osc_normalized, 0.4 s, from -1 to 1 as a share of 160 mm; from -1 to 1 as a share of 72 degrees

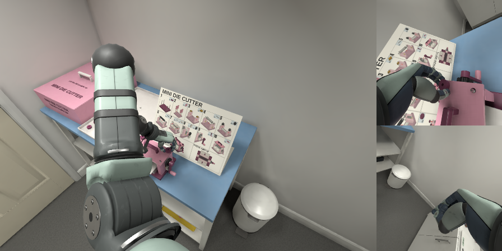R 392 -410 244, -1 0 -100, 94 35 -1, 0, tips 18 37 68, 15 38 104, 5 37 62, -9 34 56. L 295 497 124, 0 1 -100, -95 32 1, 19, tips 14 -24 104, 20 -57 105, 5 -55 105, -9 -34 53. Base. Head 54 46. Camera 100 68 754, 41 57 -72, 81 -58 0

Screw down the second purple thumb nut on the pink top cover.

[0.002, -0.002, -0.001, 0.000, 0.000, 0.000, 1.00, 0.000, 0.000, 0.000, 0.000, 0.000, 0.000, 0.000, 0.000, 0.000, 0.000, 0.000, 0.000, 0.001, -0.003, -0.001, -0.007, 0.004, -0.614, 0.90, 0.000, 0.000, 0.000, 0.000, 0.007, -0.001, 0.000, 0.006, -0.002, 0.000, 0.000, -0.008, 0.000, 0.000, 0.000, 0.000, 0.000]
